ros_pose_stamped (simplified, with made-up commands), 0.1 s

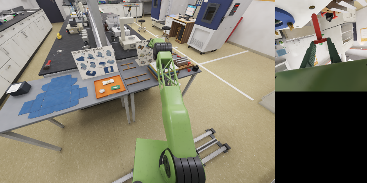R 1087 -77 186, -28 -90 -35, 95 -30 0, 33. Base. Head 5 49. Camera 18 202 704, 66 6 -75, 9 -100 0
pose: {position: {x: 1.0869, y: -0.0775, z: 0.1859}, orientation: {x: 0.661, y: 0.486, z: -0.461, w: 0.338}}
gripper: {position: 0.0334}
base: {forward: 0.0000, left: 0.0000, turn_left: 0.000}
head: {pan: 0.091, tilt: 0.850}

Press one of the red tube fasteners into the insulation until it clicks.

pose: {position: {x: 1.0864, y: -0.0788, z: 0.1703}, orientation: {x: 0.662, y: 0.484, z: -0.463, w: 0.337}}
gripper: {position: 0.0236}
base: {forward: 0.0000, left: -0.0001, turn_left: 0.000}
